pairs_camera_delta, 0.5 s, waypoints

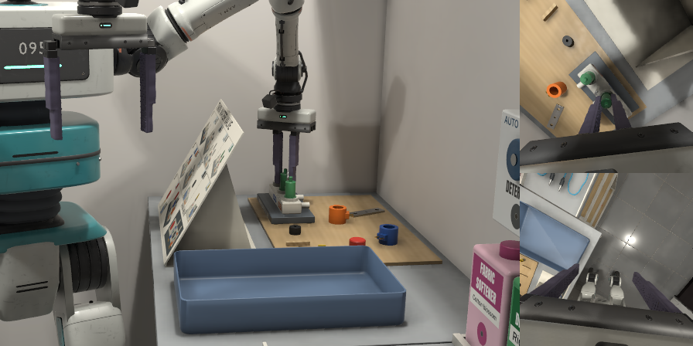R -234 -68 1242, -2 97 24, -87 10 -48, 128. L 60 13 1965, -1 97 24, -93 -10 35, 23. Base. Camera 566, 2 -97 -24

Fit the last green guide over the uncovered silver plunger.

R: position x=+0 y=+0 z=+0 | L: position x=-1 y=+2 z=+1 rotation rx=+0.0 ry=+0.0 rz=+0.3 grip=-22 | base forward=+0 left=+0 turn_left=+0.0
